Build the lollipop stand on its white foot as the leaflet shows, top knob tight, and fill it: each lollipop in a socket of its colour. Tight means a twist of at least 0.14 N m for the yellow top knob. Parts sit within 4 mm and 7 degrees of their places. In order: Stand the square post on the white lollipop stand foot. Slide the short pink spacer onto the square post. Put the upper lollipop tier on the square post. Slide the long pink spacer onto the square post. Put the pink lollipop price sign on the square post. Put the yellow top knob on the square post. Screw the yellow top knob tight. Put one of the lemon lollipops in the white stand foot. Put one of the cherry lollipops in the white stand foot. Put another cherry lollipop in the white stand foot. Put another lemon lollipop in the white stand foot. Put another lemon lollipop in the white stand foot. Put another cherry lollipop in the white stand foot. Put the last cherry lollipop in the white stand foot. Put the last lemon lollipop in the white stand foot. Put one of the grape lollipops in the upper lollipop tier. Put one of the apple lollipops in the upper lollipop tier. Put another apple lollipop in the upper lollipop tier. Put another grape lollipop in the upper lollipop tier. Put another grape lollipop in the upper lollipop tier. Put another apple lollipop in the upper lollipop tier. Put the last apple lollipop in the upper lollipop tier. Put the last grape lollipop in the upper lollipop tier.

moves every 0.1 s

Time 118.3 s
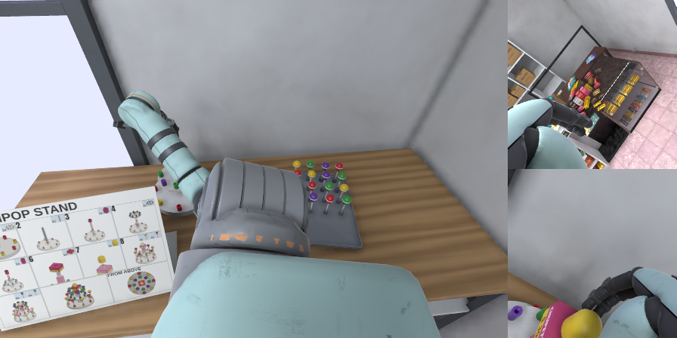C544 R436622403499600501512499599036t513515604i520563605m506564605e480610333 L391529163500600500600500492081t513510603i518411604m503410605e455518108 E415544

R501499500500447500500
R501499500500447500500
R501498500500448500500e548482521
R501497500500448501500
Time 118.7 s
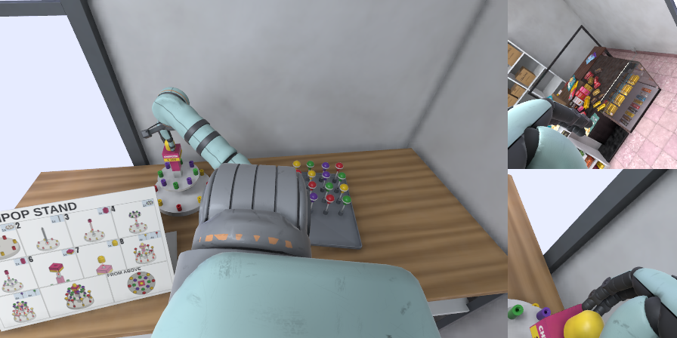C544 R435622403500600501437499578036t513515604i520563605m506564605e502607342 L390529163500600500600500492081t513510603i518411604m503410605e455518108 E415544

R502497500500448501500
R502497501500449501500e504482514
R501497501500449501500
R500497500500450501500t500502500i500498500m500497500
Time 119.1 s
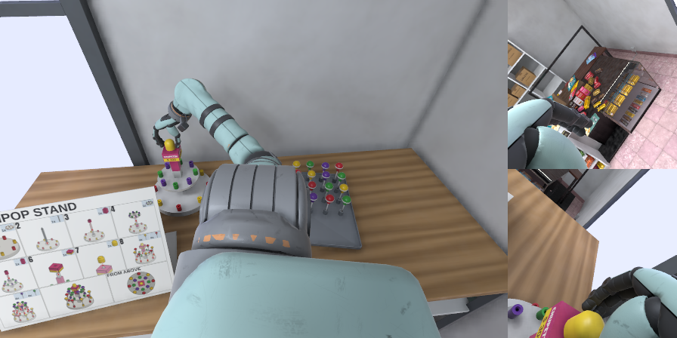C544 R435622403499600502401499510036t513515604i520563605m506564605e506598348 L390529163500600500600500492081t513510603i518411604m503410605e455518108 E415544

R501497500500459500500t500505500i500495500m500495500
R501497500500470500500m500495500
R501497500500484500500i500495500m500495500
Rt500503500i500496500m500495500
